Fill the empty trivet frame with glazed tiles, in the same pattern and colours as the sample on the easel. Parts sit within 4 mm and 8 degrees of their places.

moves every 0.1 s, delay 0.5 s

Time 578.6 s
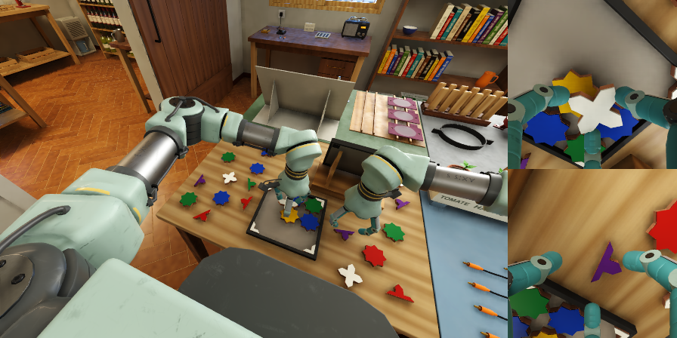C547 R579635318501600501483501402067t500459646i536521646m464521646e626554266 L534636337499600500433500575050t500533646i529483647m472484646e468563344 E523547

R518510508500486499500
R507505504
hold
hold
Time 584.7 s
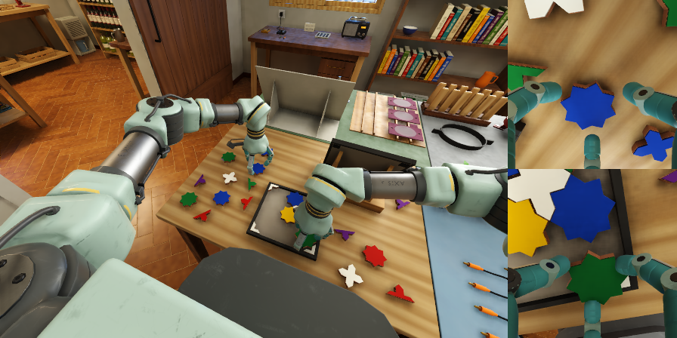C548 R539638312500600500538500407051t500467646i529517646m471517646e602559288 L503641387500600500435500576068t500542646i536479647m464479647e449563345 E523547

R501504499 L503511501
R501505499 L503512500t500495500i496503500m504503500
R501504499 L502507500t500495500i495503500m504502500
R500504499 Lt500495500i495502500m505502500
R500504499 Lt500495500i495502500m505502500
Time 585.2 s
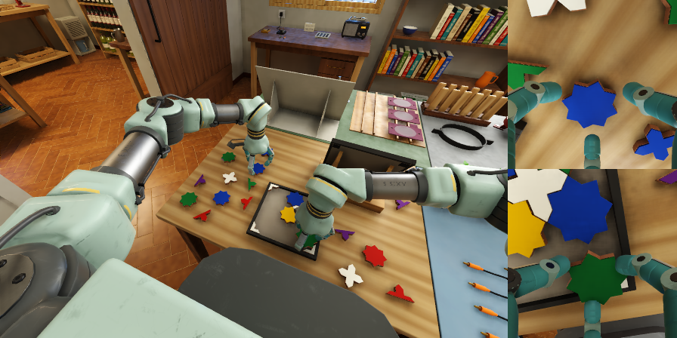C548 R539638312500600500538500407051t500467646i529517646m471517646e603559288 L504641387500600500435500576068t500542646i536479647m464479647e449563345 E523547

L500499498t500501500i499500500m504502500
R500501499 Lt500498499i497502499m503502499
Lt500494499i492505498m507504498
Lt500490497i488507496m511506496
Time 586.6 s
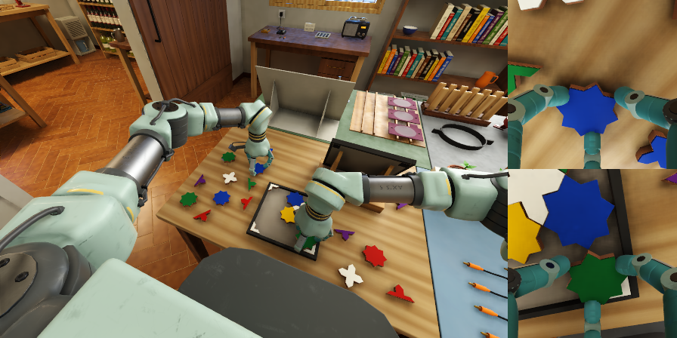C548 R539641312500600500538500407051t500466646i529517646m471517646e602561288 L505643386500600500435500576050t500533646i529483647m471483646e450564345 E523547

R509488494500499500500i501501500 L513495439499511501500
R522484486500496500500t500499500 L514498438499512500500
R536484476500494500500 L514500439500512500500
R552487466500491500500i501500500 L513502442500511500500
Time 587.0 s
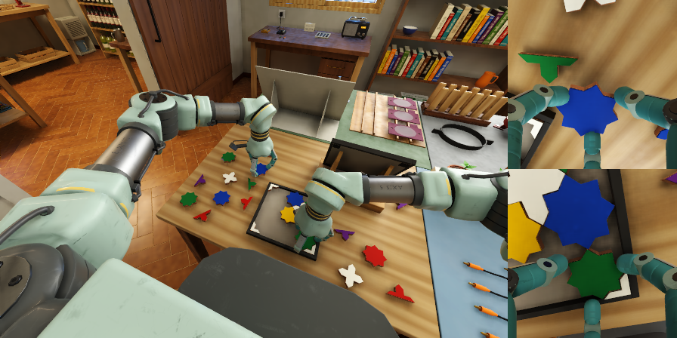C548 R539641312500600500538500407056t500463646i531518646m469518646e603561288 L508636375500600500442500581050t500533646i529483647m471483646e445559346 E523547

R562491459500490500500 L512504449500510500500
R569494456500488500500 L509505460499507500500
R571497454499488499500 L506506472499505500500
R571500454500488499500 L503504484
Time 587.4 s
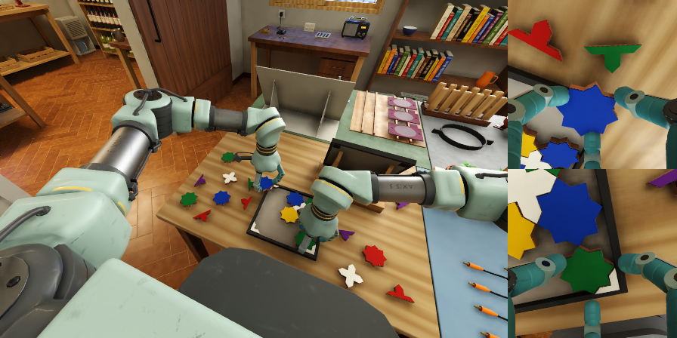C548 R545637309500600500541500409059t500462646i532519646m467519646e608558284 L512635356500600500453500588050t500533646i529483647m471483646e444559345 E523547

R569503454500488499500
R564507457500489500500e535491426 L500500497
R557510461499490500500
R543514471499493500500
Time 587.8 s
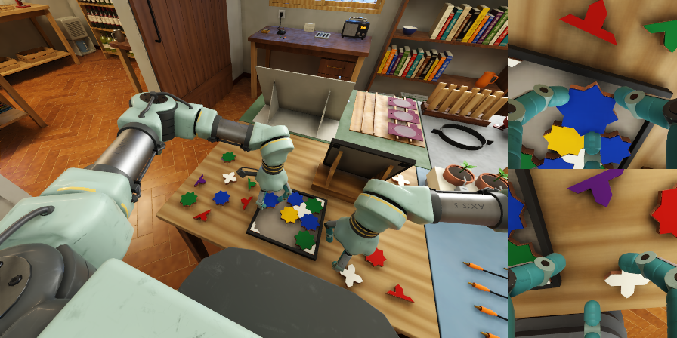C547 R565635296499600500552501414059t500462646i533518646m467519646e625553267 L515637342500600500461500592050t500533646i529483647m471483646e446561346 E523547

R530515480499495499500 L499499500
R516512489500497499500
hold
hold
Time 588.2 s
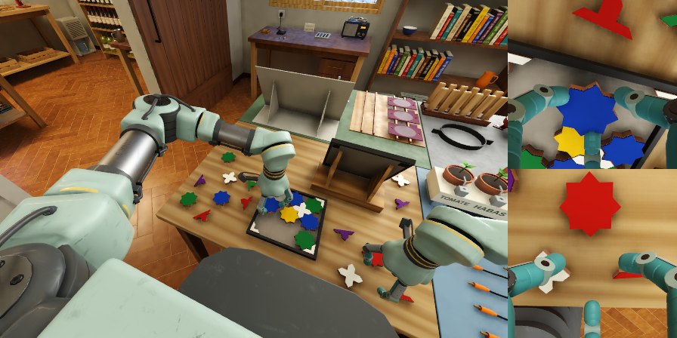C547 R587637282499600500562501422059t500462646i533518646m467519646e638550243 L515638340500600500462500593050t500533646i529483647m471483646e447562346 E523547

hold
hold
hold
hold
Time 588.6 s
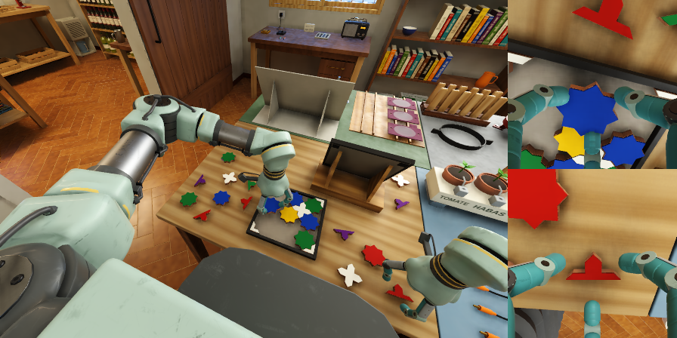C547 R594641277500600500566500424059t500462646i533518646m467519646e641552234 L515638340500600500462500593050t500533646i529483647m471483646e447562346 E523547

R498498500 L498499500
R497498500 Li490508497m511506497
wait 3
Li488507496m510507497
hold
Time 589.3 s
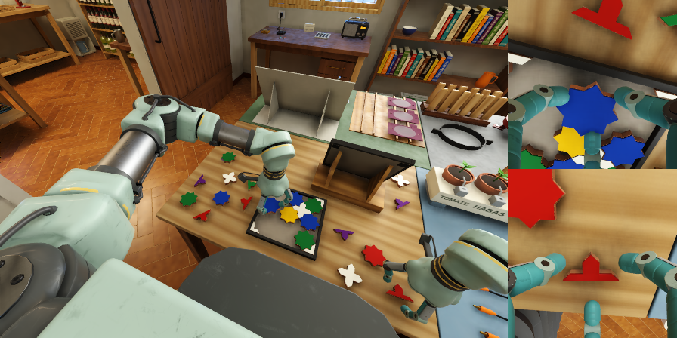C547 R594641277500600500566500425059t500462646i533518646m467519646e641552234 L515638340500600500462500593050t500533646i529483647m471483646e447562346 E523547

Rt500504500i496498500m504498500 L499500499
L499502499500499500500
R500499500m504498500 L499504499
Rt500504500i497498500m504498500 L500504499
Ri497498500m504498500 L500504500
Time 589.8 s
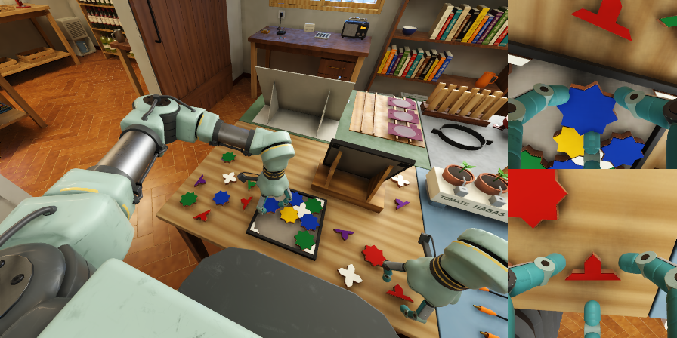C547 R594641277500600500566500425059t500462646i533518646m467519646e641552235 L515638340500600500462500593050t500533646i529484647m472483646e447562346 E523547

R499499499t500504500i497498500m504498500 L499505500
Rt500504500i497498500m504498500 L499504499
Ri497498500m504498500 L499503499
R499502499t500504500i497498500m504498500 L499500499
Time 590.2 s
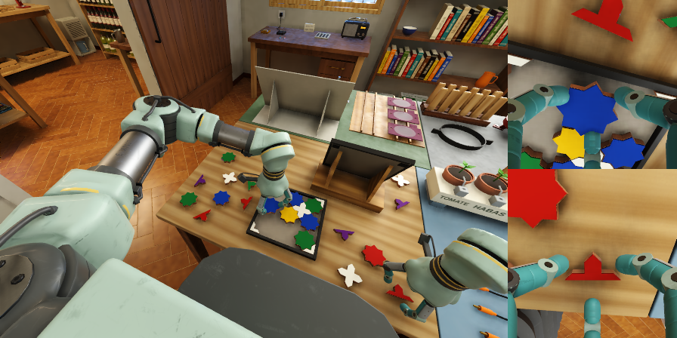C547 R594641277500600500566500425051t500466646i529517646m471517646e641552235 L515639340500600500461500592050t500533646i529483647m471483646e447563346 E523547

R499507499t500504500i497498500m504498500
R499509499i497499500m504498500
R499507500t500504500i497499500m504498500
R499503500t500504500i497499500m504497500
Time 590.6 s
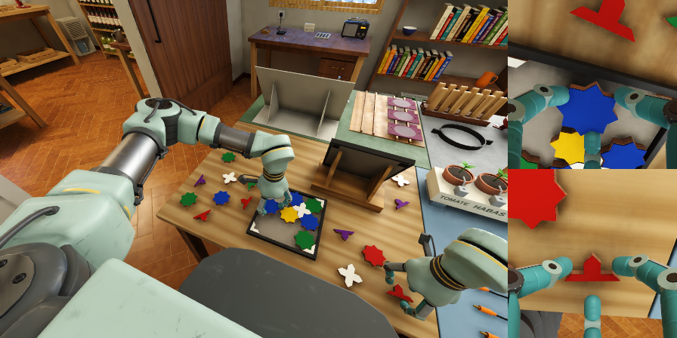C547 R594641277500600500566500425042t500471646i526514646m475514646e641552235 L515641340500600499461500592050t500533646i529483647m471483646e447564346 E523547

Ri497498500m504497500
Rt500504500i497498500m504497500
R499499499t500504500i497498500m504498500
Ri497498500m504498500
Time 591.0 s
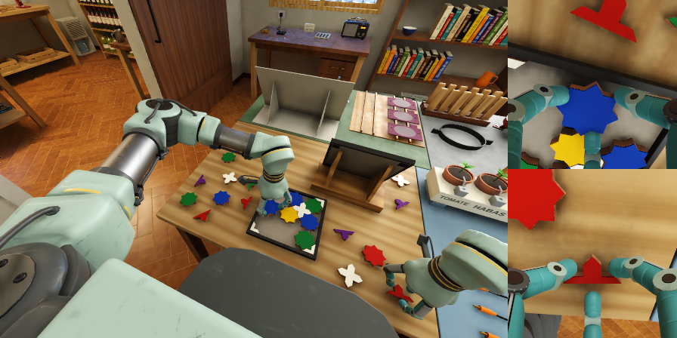C547 R594644277500600500566500425034t500475646i522513646m480512646e641553235 L515641340500600500461500592050t500533646i529483647m471483646e447564346 E523547

Rt500504500i497498500m504498500
Rt500504501i497498501m504497500
Rt500499501i499500501m500500499
Rt500502498i496498498m504497497
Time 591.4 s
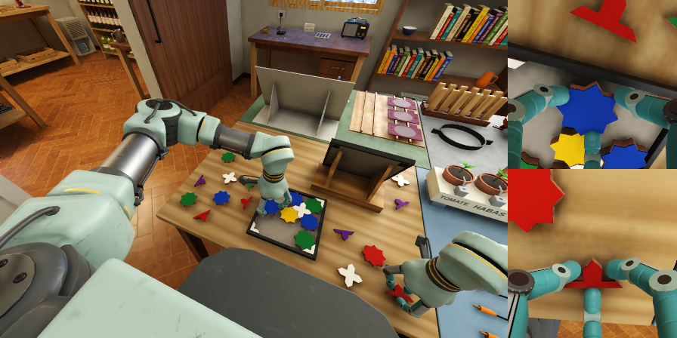C547 R594644277500600500566500425025t500480646i519511646m484509646e641554235 L515641340500600500461500592050t500533646i529483647m471483646e447564346 E523547

Rt500505496i492496495m508495495
Rt500507496i491495495m510495495
Rt500505498i494496497m507497497
R498494500500499500500 Lt500496499i494504498m505504498
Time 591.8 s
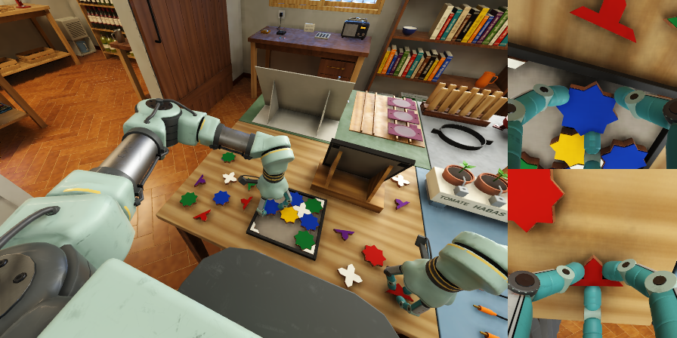C547 R594644277500600500566500425019t500483647i517510647m487508647e641554235 L515641340500600500461500592050t500533646i529483647m471483646e447564346 E523547

R495485502500497500500 Lt500499500i499500500m501500500
R489477508500490500500 Lt500501500i501499500m499499500
R479474516500482500500 Lt500503500i503499500m498498500
R469476525500471500500 Lt500504500i503498500m497498500
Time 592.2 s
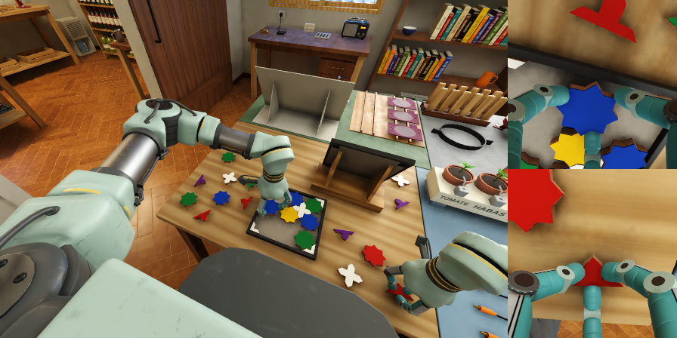C547 R594645277500600500566500425016t500483646i515509646m488507646e641554235 L515641340500600500461500592050t500533646i529483647m471483646e447564346 E523547

R459482532500463500500 Lt500507500i506497500m494496500
R454488538500457500500 L497496500m494497500
R451493540500454500500m505496498e463486568 L494491501m496498500
R450497541500454500500 L485486503500501500500
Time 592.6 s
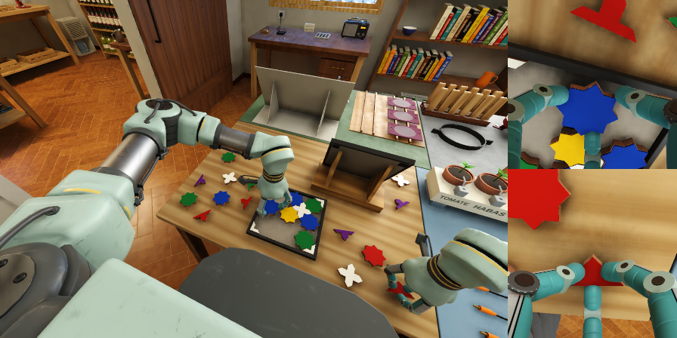C547 R593640279500600500570500428017t500483646i516509646m488507646e640550238 L515641340500600500461500592053t500534647i530482647m470482647e447564346 E523547

R450498540500453500500 L472484507500503500500
R450499540501454500500 L456485511500504500500
R450499540501453500500 L443489514500506500500
R452501538501455500500 L435493516500506500500
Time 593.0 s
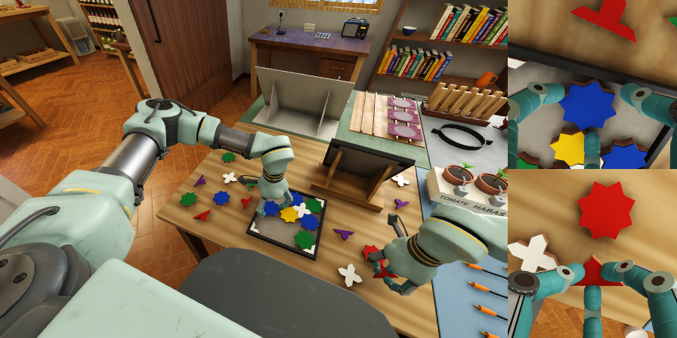C547 R581635289500600500592500461017t500483646i516509646m488507646e632546257 L515641340500600500461500592066t500541646i536480647m465479647e447563346 E523547

R455503535500459500500 L431498517500507500500
R464505529500466500500 L434503517500507500500e444492481
R474507521500475501500 L439508515500506500500
R485506512501484501500 L450513512500505500500
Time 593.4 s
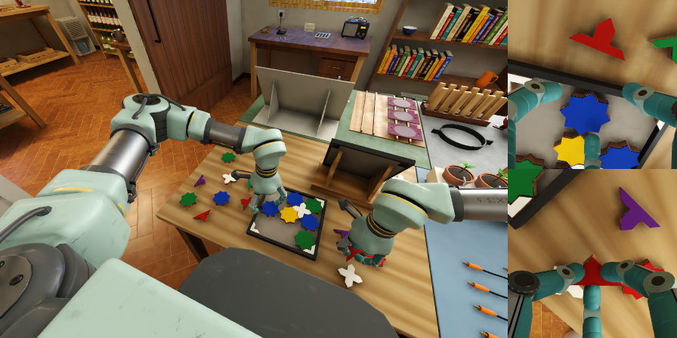C547 R565635302500600499599500512017t500483646i516509646m488507646e617542276 L506636343500600500464500593067t500541646i536479647m464479647e435559345 E523547

R493504505 L464516508
Ri495495497 L478514505501503501500
hold
hold
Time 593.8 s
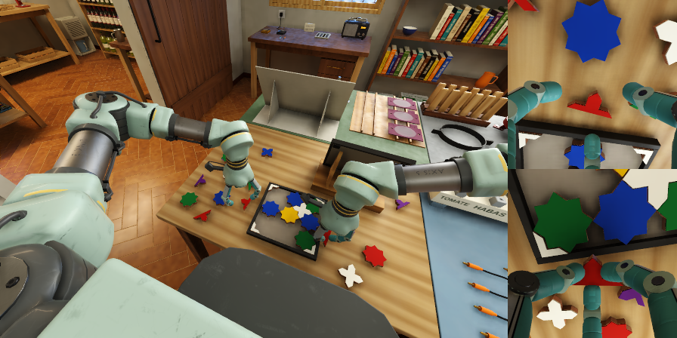C548 R552636314501600499584500554017t500483646i516509646m488507646e605542287 L485636349500600500471500596067t500541646i536479647m464479647e416556338 E523547

L499500499500500500500
hold
hold
hold
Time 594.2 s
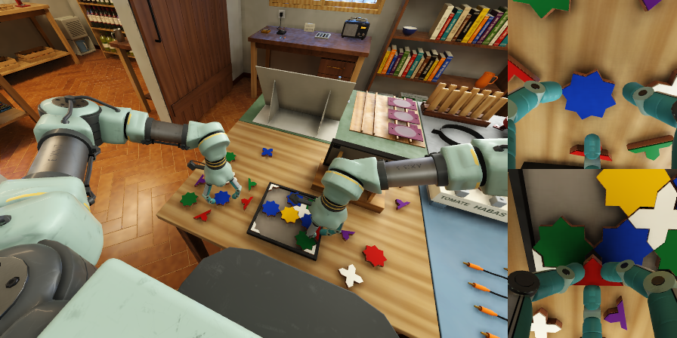C547 R549638316500600500578500562017t500483646i516509646m488507646e603543288 L473641352500600500475500597067t500541646i536479647m464479647e409558335 E523547

hold
R501499498 L501498498
R502499498 L502498498
hold
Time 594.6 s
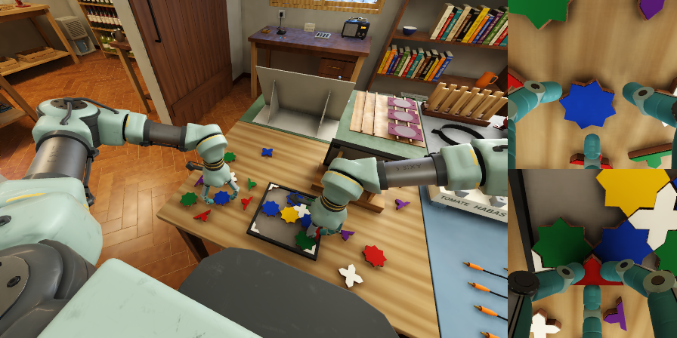C548 R549638316500600500578500562017t500482646i516508646m488506646e603543288 L472642352500600500476500597067t500541646i536479647m464479647e409558335 E523547

R502499498
hold
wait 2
R500501499499502500500 L501504499t500497500i497502500m503502500
R500503499499503500500 L500509499t500495500i495503500m504503500
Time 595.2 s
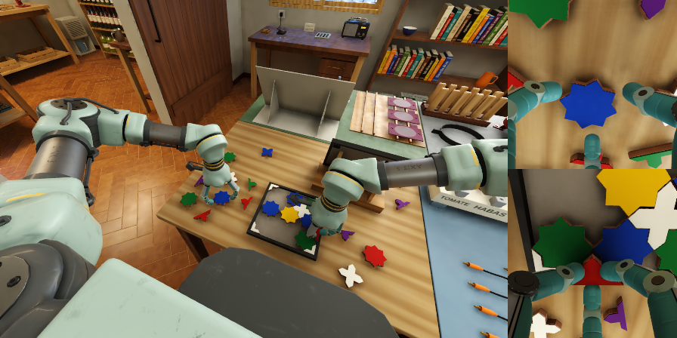C548 R549638316500600500578500562017t500482646i516508646m488506646e603543288 L473642352500600500475500597067t500541646i536479647m464479647e409558335 E523547

R500504500498503501500 L500510499m504503500
R500503500 Lt500495500i495503500m505503500
R500503499 L501502499t500495500i495503500m505502500
R501502498 Lt500495500i495503500m505502500
Lt500495500i499500500m501501500
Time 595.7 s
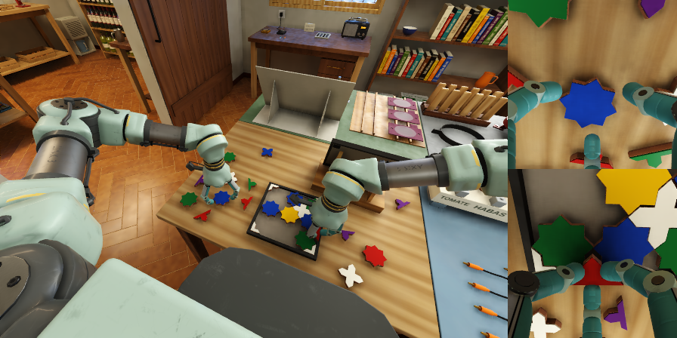C547 R549638316500600500579500561017t500482646i516508646m488506646e603544288 L473642352500600500475500597065t500540646i536480647m465480647e409559335 E523547

R501500499t500506497i495496497m504496497 Lt500498499i495502498m504502499
Lt500495498i491505497m508505497
Lt500492497i486508495m512507495
Li488507496m512507496
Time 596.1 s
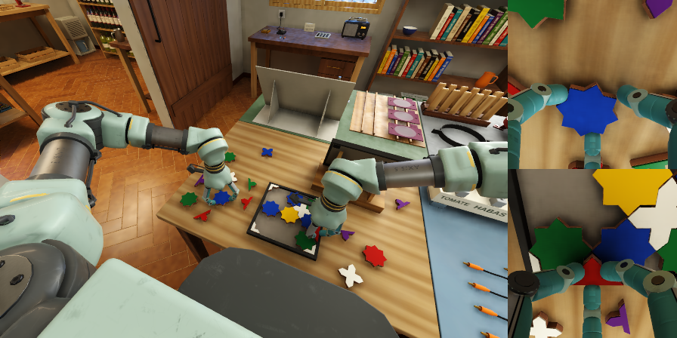C548 R549640316499600498580502560017t500482646i516508646m488506646e603545288 L473645352500600500475500597053t500534647i530483647m470483647e409560335 E523547

hold
R500499498t500503499i497498499m502498499 L500498498m511506497
Rt500500501i500500501m500500501 Lt500492498
Rt500498500i501501500m499501500 L502493497
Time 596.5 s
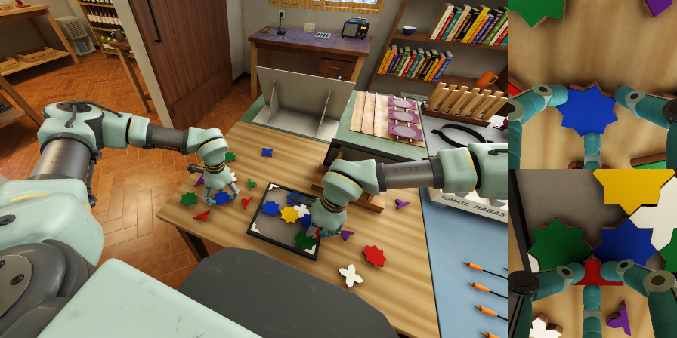C547 R549640316499600498580502560017t500483646i516508646m488506646e603545288 L473645352500600500476500597051t500533646i529483647m471483646e410560335 E523547

Rt500497500i502501500m498501500 L505485496
Rt500496499i503502499m497502499 L515477490500499500500
Rt500492500i507504500m490506500 L527473482500498500500
R502495497t500484500i514509500m483510500 L542475472500497500500
R503491495t500481501i517510501m480512501 L554481465500496500500
R508487489501501499500 L562488460500495500500e557501522
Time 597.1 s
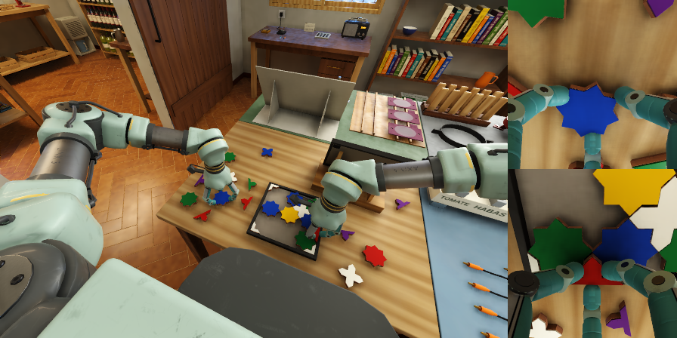C548 R549640316499600498580502560019t500481646i517509646m487507646e603545288 L473644352500600500476500597050t500533646i529484646m471484646e410559335 E523547

R513486480501502499500m491506500 L565493456500495500500e564505521
R520487470501503499500i503502500 L566496455500495500500
R525490461501503500500m498501500 L566499455500495500500
R528493455501503500500 L564501457500495500500
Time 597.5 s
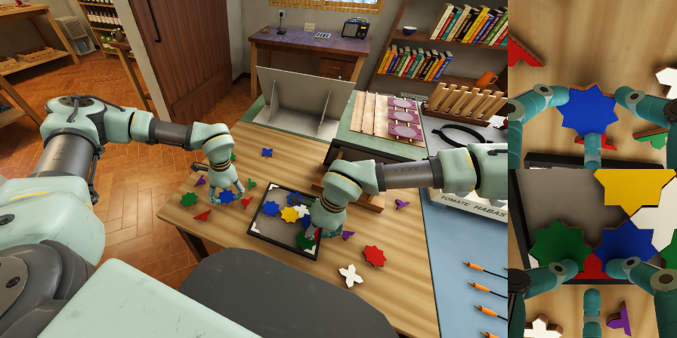C548 R549640316499600498580502560043t500469646i526515646m476513646e604545288 L482637346500600500473500596050t500533646i529484646m471484646e417557339 E523547

R530498452500504500500 L559503460500496500500
R529503453 L548506467500497500500
R526509457500503500500 L535507476500497499500
R521513464500503499500 L521506485
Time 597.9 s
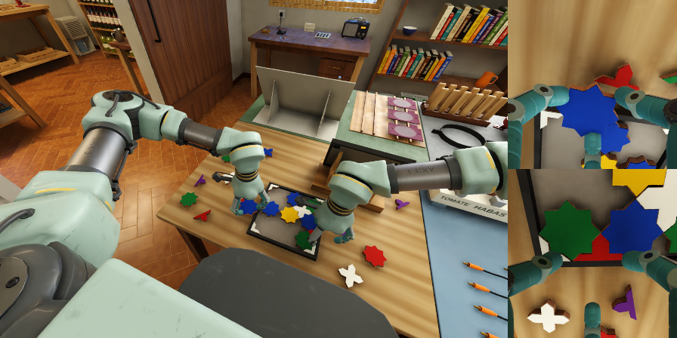C548 R553636310500600499581501558067t500459647i536520647m464521646e610541283 L502635333500600500468500595050t500533646i529484646m471484646e438559345 E523547

R515516473 L510503492
R509514483 L503501496
R504509491
hold
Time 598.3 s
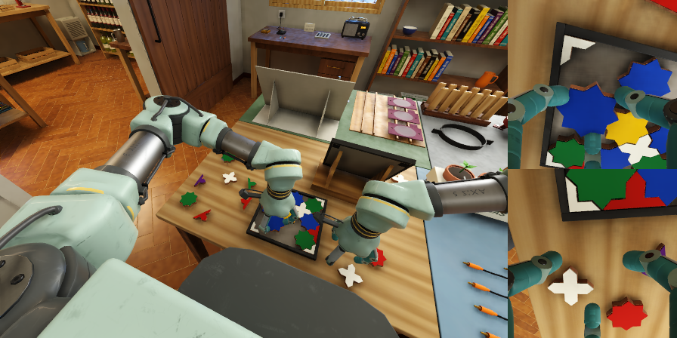C547 R562636295500600500584501555067t500458647i536521647m464521647e620540273 L520636321499600500464500593050t500533646i529484646m471484646e457564346 E523547

hold
hold
hold
hold
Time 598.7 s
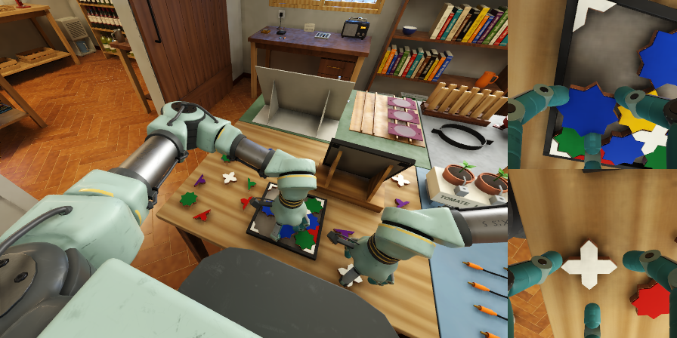C547 R568640287500600500585500553067t500458647i536521647m464521647e624544269 L524638319500600500462500593050t500533646i529484646m471484646e460566345 E523547

R498499500
L498499500
hold
hold
Li489508497m511505497
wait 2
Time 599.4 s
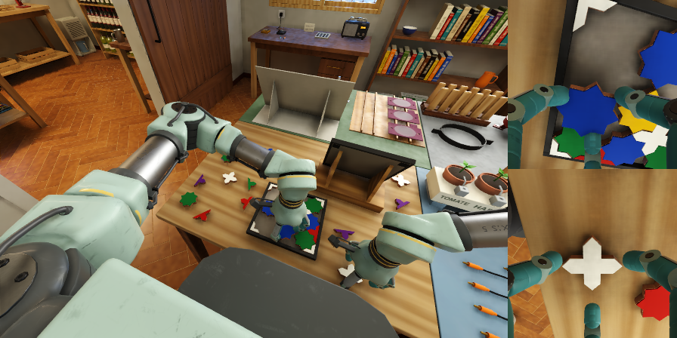C547 R568641287500600500585500553067t500458647i536521647m464521647e624545269 L524638319500600500463500593050t500533646i529484646m471484646e460566345 E523547

R498505499t500506500i496498500m504498500 L499501499
R498510499 L499503499
R498511499i496498500m504497500 L499504499
Rt500506500i496498500m504497500 L499504500
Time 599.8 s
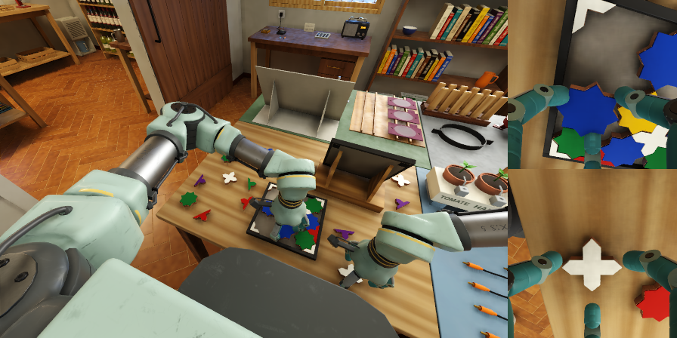C547 R568641287500600500585500553067t500458647i536521647m464521647e624545269 L524638319500600500463500593050t500533646i529484647m472483646e460566345 E523547

Rt500506500i496497500m504497500 L499503500i488506496m510506497
Rt500506500i496497500m505498500 L499503499
Rt500503500i496497500m505498500 L499502499
Rt500503499i497498499m503498499
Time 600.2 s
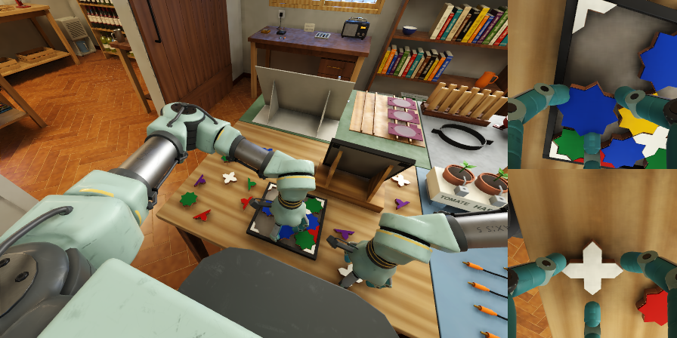C547 R567644287500600500585500553059t500464647i533519647m467519647e623547270 L523639319500600500463500593050t500533646i530484647m472483646e460566345 E523547

Rt500506498i492496498m507496498
Rt500510497i488494496m511493496
Rt500510497
Ri488494496m511493496
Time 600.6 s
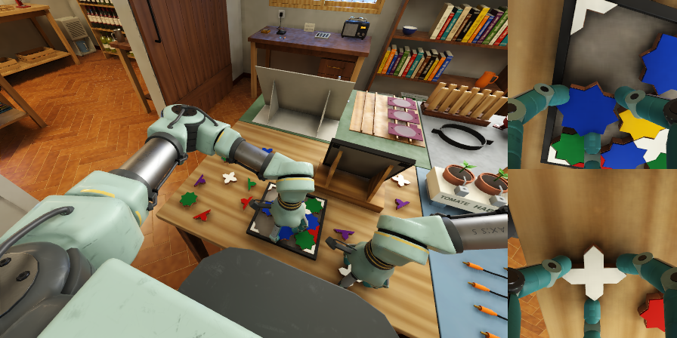C547 R567644287500600500585500553052t500468647i531517647m470517647e623547270 L523641319500600500463500593050t500533646i529484647m471484646e460567345 E523547

Rt500504498m512496496 Lt500496499i494503499m505503499
Ri488498497m513496496 Lt500501500i499500500m501500500
Lt500502500i501499500m499499500
Ri488499497 Lt500503500i502499500m498499500
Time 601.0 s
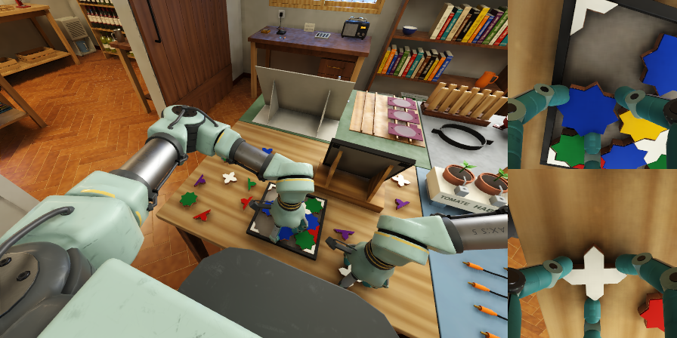C547 R567644287500600500585500553045t500473646i529515646m471515646e623547270 L523641319500600500463500593050t500533646i529484647m471484646e460567345 E523547

Ri488500497 Lt500503500i503498500m497498500
Rm513497496 Lt500506500i507496500m494496500
R498494501i487500497 L498495500500501500500i505497500
R496485503t500502500m512497497 L494491501500503500500
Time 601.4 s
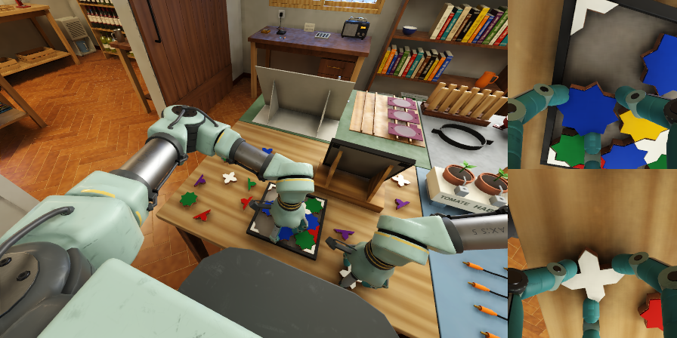C547 R567644287500600500585500553044t500475645i528514646m471515646e623547270 L523641319500600500463500593053t500535646i530483647m470483647e460567345 E523547

R488477510 L484486505500510500500
R478473521500499500500t500501500i487500496e483480518 L470484510500519500500
R467476533500498500500m513497496e472482529 L454486516500530500500
R458482544500497500500m514497496e462487537 L440489521500539501500
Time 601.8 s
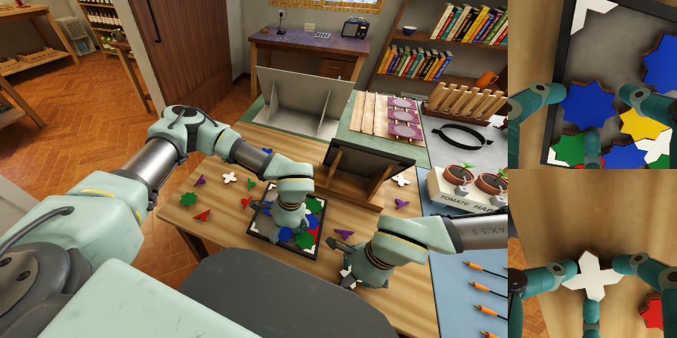C547 R567644287500600500585500553044t500475645i528514646m471515646e623547270 L523641319500600500463500593064t500540646i535480647m466480647e460567345 E523547

R451489550m513497496 L431493524500544501500
R448495553500497500500i488500497 L427496525500547500500
R449499551 L426497525500548500500
R454503547501498501500t499500500m514498496 L426498525500549500500
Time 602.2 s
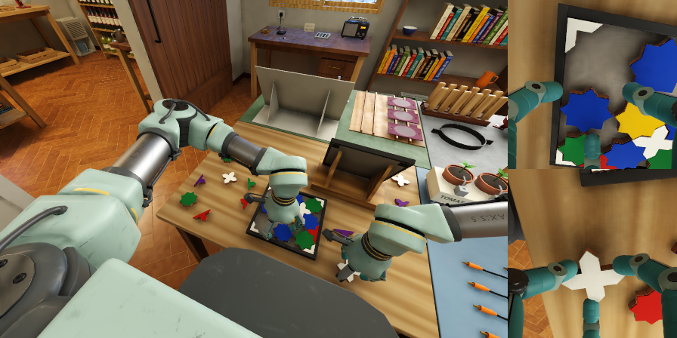C547 R562638293500600500584500554044t500475645i527515646m470515647e618542275 L516637322500600500479500598067t500541646i536480647m464479647e451562346 E523547

R462505538501498501500e472509519 L427498525500549501500e432477474
R473507528e470512517 L427499525500549501500e436479470
R484507517 L428499525500549501500
R492504508 L428501525500549500500
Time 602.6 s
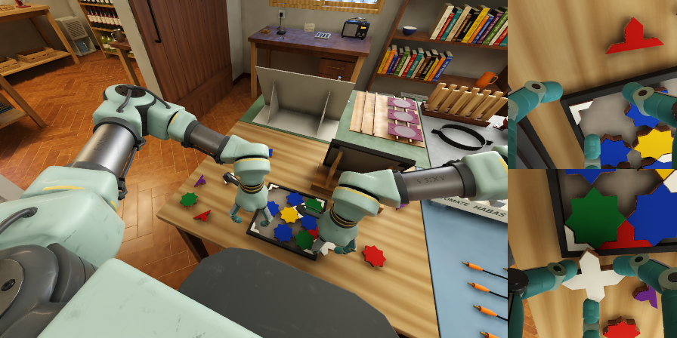C548 R547636309501600499583500556044t500475645i527515646m470516646e604541288 L494636330500600500528500596067t500541646i536480647m464479647e429554343 E523547

L431504524501547500500
Rm515498496 L436509522501544500500e454510464
L447512518501536501500e465517471
R501499499t500499500 L461516513500527501500e477519480
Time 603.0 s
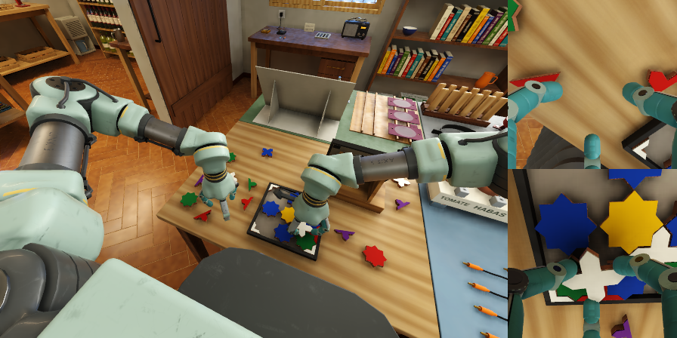C548 R537638320500600500582500557044t500475645i527516646m471516646e593545294 L471635338500600500574500567067t500541646i536480647m464479647e407547334 E523547

Re501502500 L475514508500517501500e488515489
Rt500504498i491495497m511494496
hold
hold
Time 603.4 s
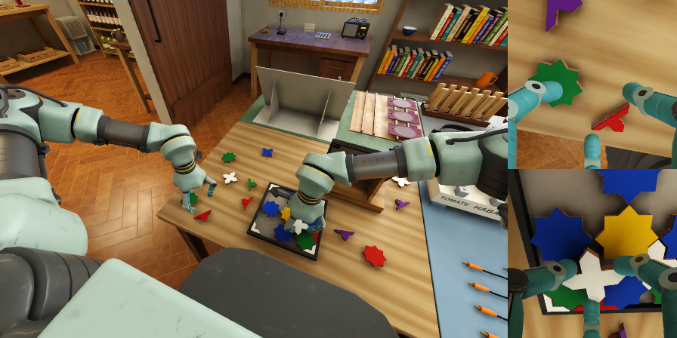C547 R536638321500600500582500558045t500475645i528516646m471516646e592545295 L450638346501600500597499525067t500541646i536480647m464479647e391548322 E523547

Rt500502500i489498497
Ri490498497
hold
hold
